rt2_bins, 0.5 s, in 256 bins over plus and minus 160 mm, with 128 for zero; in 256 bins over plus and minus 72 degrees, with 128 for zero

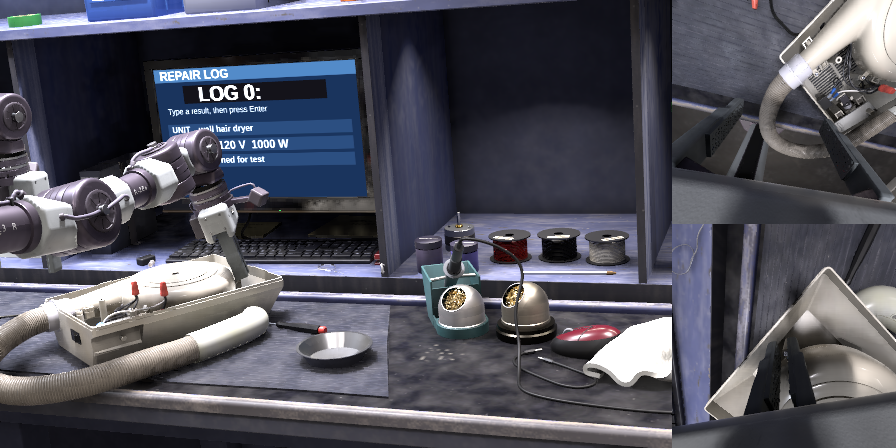R 749 -326 981, 12 -22 -97, -92 -40 -2, 11. L 508 -80 1078, 0 0 -100, 0 -100 0, 104. Camera -829 -1184 1507, 89 38 -24, 37 -92 -10

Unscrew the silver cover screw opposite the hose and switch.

0 128 128 128 128 128 128 255 128 128 128 128 128 128 0
